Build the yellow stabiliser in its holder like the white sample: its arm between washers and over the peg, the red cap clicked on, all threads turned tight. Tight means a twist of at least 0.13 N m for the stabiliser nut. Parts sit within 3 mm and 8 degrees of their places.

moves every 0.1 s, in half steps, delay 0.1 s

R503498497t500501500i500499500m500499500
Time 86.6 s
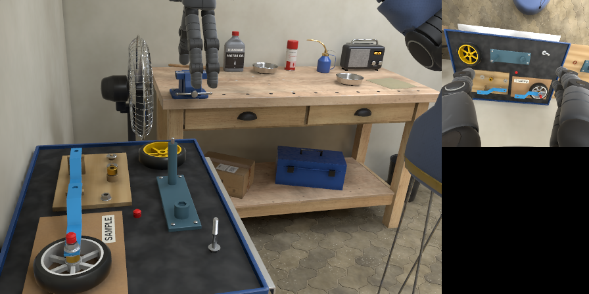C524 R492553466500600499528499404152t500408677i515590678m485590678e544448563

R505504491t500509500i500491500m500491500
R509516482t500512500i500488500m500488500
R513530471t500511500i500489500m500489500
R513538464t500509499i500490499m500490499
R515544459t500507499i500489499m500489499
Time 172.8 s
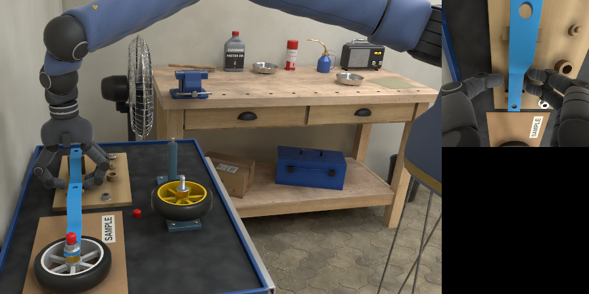C524 R424630477504600501597496524040t500468659i515531660m485530660e506509538

hold
R504500500
hold
hold
R504498501500502500500
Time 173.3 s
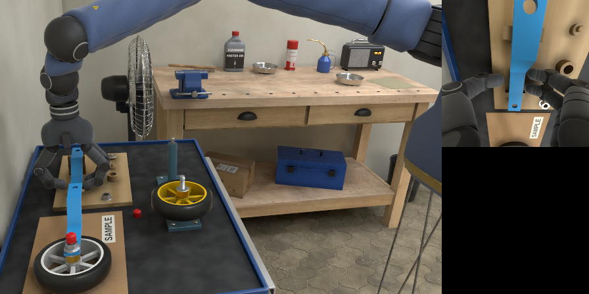C524 R424630478504600501597496524040t500468658i515531660m485530660e506510539

R505498504500504500500
hold
R504498501t500499501
hold
hold
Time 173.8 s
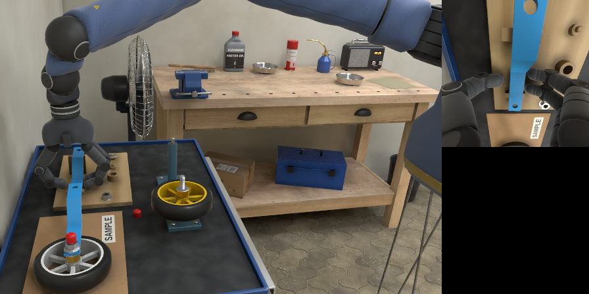C524 R424630478504600501597496522040t500468658i515531660m485530660e506510540

hold
hold
hold
hold
hold
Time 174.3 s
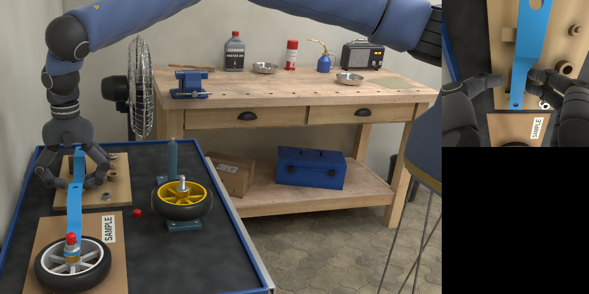C524 R424630478504600501597496522040t500468658i515531660m485530660e506510540

hold
hold
R503496499t500500501i500499500m500499500
R503478499t500501500
R504460500t500503499i500498499m500497499
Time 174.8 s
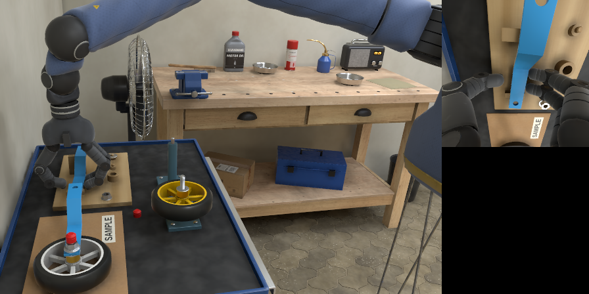C524 R424630478504600501597496522040t500468659i515531660m485530660e506510540

R506458502t500505498i500496499m500496499
R507472505500502500500t500505498
R505504504500504500500t500501501i500498501m500499501
R503528503t500499501i500500501m500499500
R502534501i500500501m500500501
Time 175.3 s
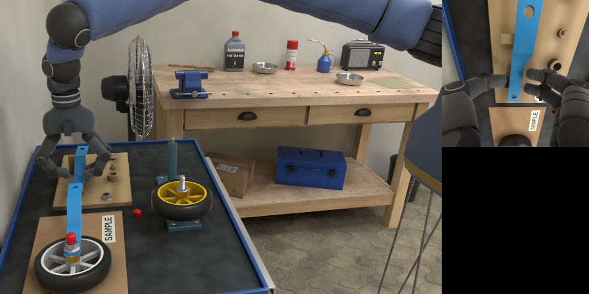C524 R425626479504600501598496520032t500472658i515527660m485527660e507507541

R503520499
R505508498
R505502498
hold
hold
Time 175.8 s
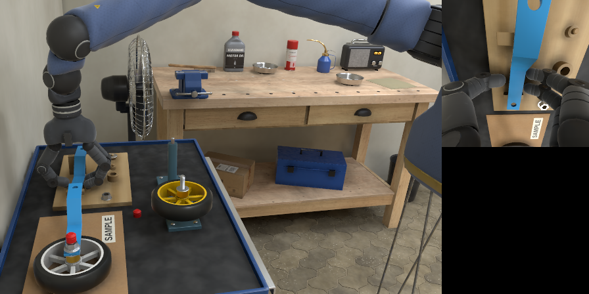C524 R424630479504600501598496520033t500471658i515527660m485527660e506510541

hold
R503498503500506500500
R504498508500510500500t500500501
hold
hold
hold
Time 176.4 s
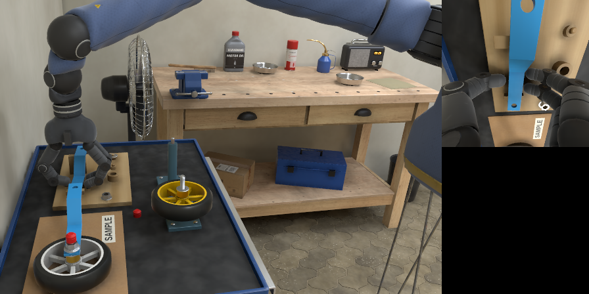C524 R424630480504600500599496516033t500472658i515527660m485527660e506511543

hold
hold
Rt500500501i500499500m500499500
Rt500504501i500495500m500494500
hold
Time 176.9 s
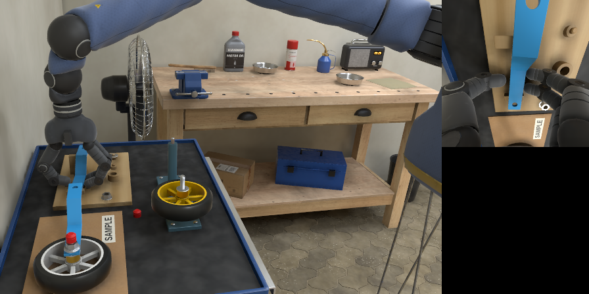C524 R424630481504600500599496516032t500472658i515527660m485527660e506511543

Rt500504500i500498500m500494500
Rt500504500i500501500m500494500
Rm500494500
Rt500501498i500496498m500497498
Rt500507496i500491497m500494496
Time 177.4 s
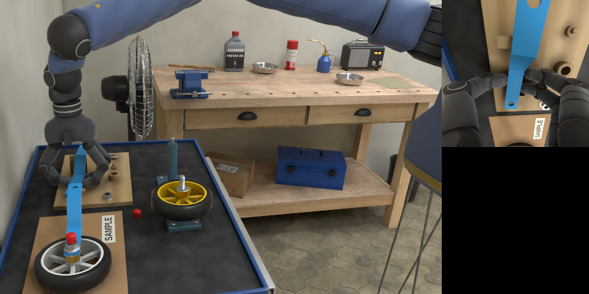C524 R424630480504600500599496516024t500476659i515525661m485520661e506510543

Rt500512493i500487495m500490494
R504494500t500513493m500489494
R504486500t500514493i500489495m500488494
R503476499
R503470499t500514494m500488495
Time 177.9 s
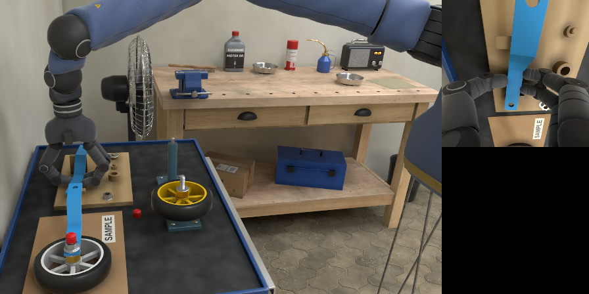C524 R425630481504600500599496516020t500477657i515521659m485518659e506510543

R503474499i500488495
R503482499
hold
hold
hold
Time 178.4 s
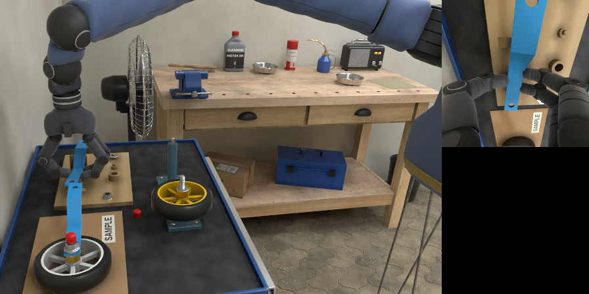C524 R424626481504600500599496516020t500477658i515521660m485518660e507508543

R505468498
R510438497
R528412493502498501500
R549408488504496500500e519446507
R575422481504494500500e522446517
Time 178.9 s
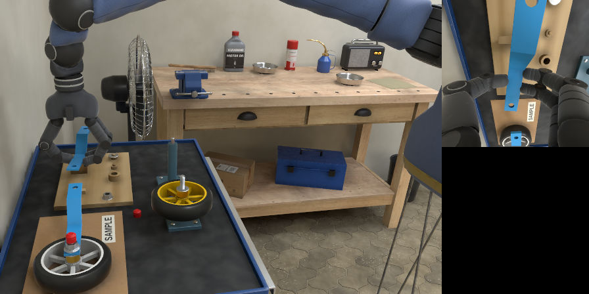C524 R428613480504600501598496517020t500477658i515521660m485518660e509502545

R595446476503494499500e519460529
R608472474503494499500e515476533
R612486474503492499500e512484530
R615496473503492499500e511486523
R613494472503492499500e516466508
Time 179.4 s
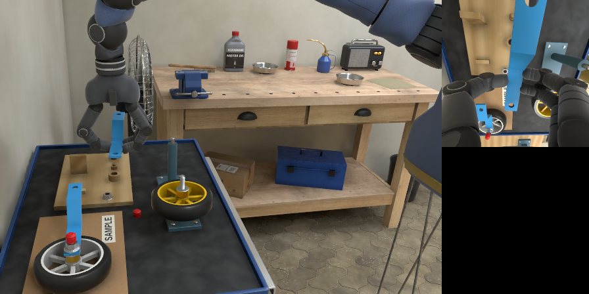C524 R453604474503600503597497523020t500477658i515521660m485518660e515490555

R615498473503494497500e516464502
R615500473503494497500e510480502
R603508476503492499500e502496501
R582512480503492499500
R552514485
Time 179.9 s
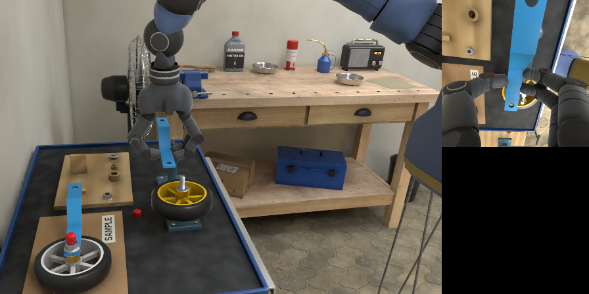C524 R481605468502600506596497529020t500477658i515521660m485518660e518483557

R526514493501498498500
R510510497
hold
R503498499
hold
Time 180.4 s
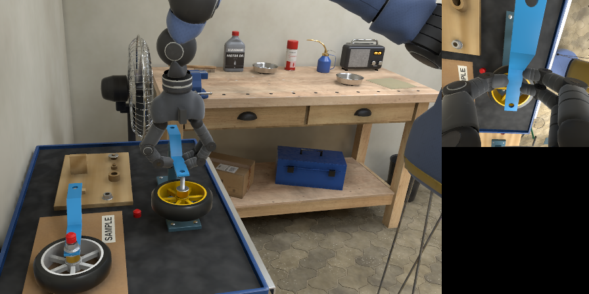C524 R485609467503600507595495531020t500477658i515521660m485518660e518484557

hold
R503502497i500487493
R505508498
R505512498
R503514499
R503518499
